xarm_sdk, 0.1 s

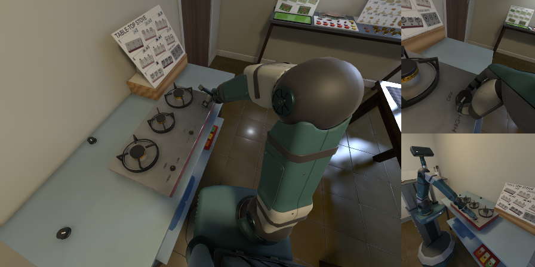R 560 234 102, 4 50 -87, 96 -26 -11, 15, tips 16 27 124, 15 68 125, 6 45 63. Base. Camera 9 183 658, 54 8 -84, 14 -99 0
arm.set_servo_cartesian([560.5, 234.1, 102.3, -172.8, -29.0, 71.1])
arm.set_gripper_position(131)
arm.move_thumb(15.6, 26.7, 124.1)
arm.move_index(15.1, 68.3, 125.4)
arm.move_middle(6.3, 44.7, 62.7)
base.move(0.0, 0.0, 0.0)

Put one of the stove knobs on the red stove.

arm.set_servo_cartesian([559.9, 234.8, 101.5, -172.6, -30.9, 69.4])
arm.set_gripper_position(106)
arm.move_thumb(15.6, 27.2, 124.1)
arm.move_index(15.1, 67.4, 125.4)
arm.move_middle(6.3, 44.7, 62.6)
